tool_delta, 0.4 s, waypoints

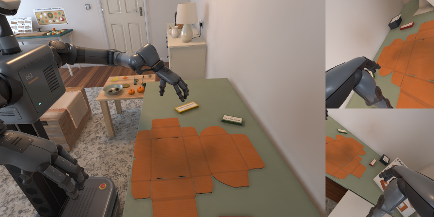R -249 331 269, 0 100 0, 100 0 -5, 96, tips 17 -13 122, 29 106 123, 6 107 125, -18 107 121. L 19 442 812, 10 99 9, -86 4 51, 96, tips 17 13 122, 29 -106 123, 6 -107 125, -18 -107 121. Base. Camera 1406, -3 53 85, 100 6 0

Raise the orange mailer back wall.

R500500500 L499536518474517476500t500500500m500500500r500500500 B500500500
